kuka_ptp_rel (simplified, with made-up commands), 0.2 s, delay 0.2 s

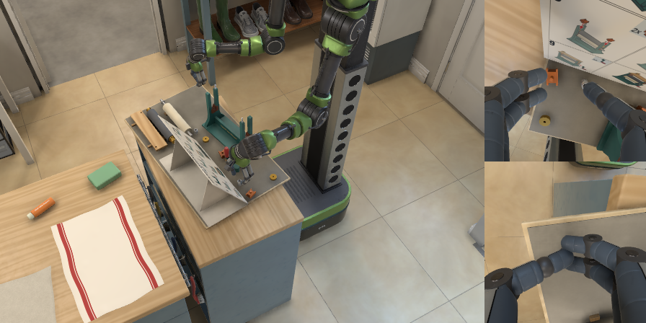R joints 20 -3 98 -25 -81 -118, 428 -370 906, -2 19 -98, -15 97 19, 0, tips 0 -1 131, 12 5 138, -12 5 138. L joints 19 12 99 40 -102 102, 549 308 1026, 7 4 -100, 35 -94 -1, 38, tips 0 28 146, 12 -27 147, -12 -27 147. Torso joints 780. Base. Camera 1030 1335 2571, -27 -55 -79, -89 46 -2

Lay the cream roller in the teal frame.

R: PTP_REL {A1 1.65, A2 1.19, A3 -1.38, A4 0.28, A5 0.48, A6 -0.64}
R: GRIP(39.5)
L: PTP_REL {A1 0.00, A2 -0.03, A3 0.07, A4 0.00, A5 -0.02, A6 0.02}
L: GRIP(38.2)
SET_base({forward 0.0, left -0.3, turn_left -0.03})
